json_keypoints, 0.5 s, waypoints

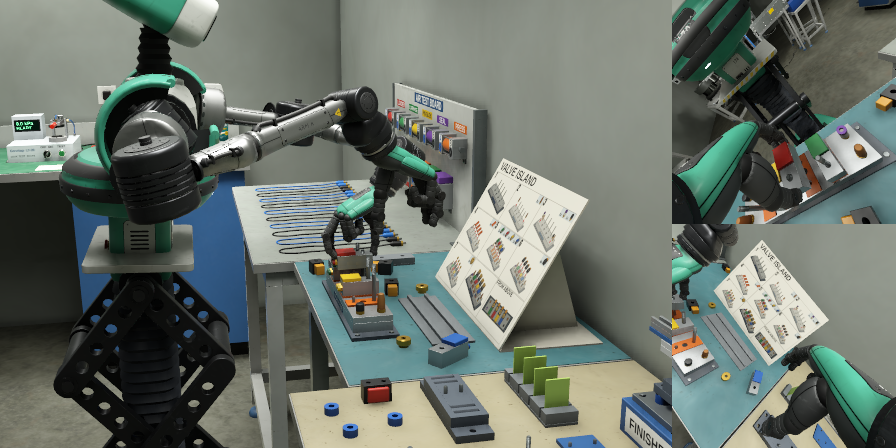R 406 -304 253, 1 -1 -100, 94 35 0, 84, tips 15 -3 124, 24 96 125, 7 96 125, -10 40 66, -21 39 59. L 386 26 113, -1 -2 -100, 100 0 -1, 66, tips 14 -7 124, 24 -87 126, 6 -88 125, -10 -43 56, -22 -42 51. Base. Camera 78 -1557 582, 16 95 -25, 98 -17 -2
{"right": {"points": [405.4, -303.1, 372.8, 357.6, -321.7, 252.6, 454.9, -285.9, 253.1], "thumb": [15.0, -2.8, 124.3], "index": [23.8, 95.7, 125.3], "middle": [6.6, 96.1, 125.3], "ring": [-9.7, 40.1, 65.6], "little": [-21.0, 39.2, 59.2]}, "left": {"points": [387.0, 28.1, 233.3, 428.6, 25.4, 112.9, 342.7, 25.7, 113.9], "thumb": [14.0, -6.5, 124.3], "index": [23.8, -87.3, 125.6], "middle": [6.1, -87.7, 125.1], "ring": [-10.0, -43.3, 55.6], "little": [-21.7, -41.5, 50.9]}, "base": [0.0, 0.0, 0.000]}

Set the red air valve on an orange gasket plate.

{"right": {"points": [405.2, -302.8, 372.9, 357.3, -321.6, 252.7, 455.0, -285.6, 253.2], "thumb": [15.6, -2.5, 124.3], "index": [23.7, 95.6, 125.3], "middle": [6.6, 96.2, 125.3], "ring": [-9.8, 40.3, 65.3], "little": [-21.5, 39.5, 58.9]}, "left": {"points": [387.4, 26.6, 197.3, 420.9, 25.1, 76.8, 349.9, 25.3, 77.9], "thumb": [16.3, -40.7, 118.6], "index": [22.7, -69.8, 124.5], "middle": [5.6, -71.1, 122.2], "ring": [-10.1, -43.6, 55.4], "little": [-21.3, -41.5, 50.9]}, "base": [0.1, 0.0, 0.000]}
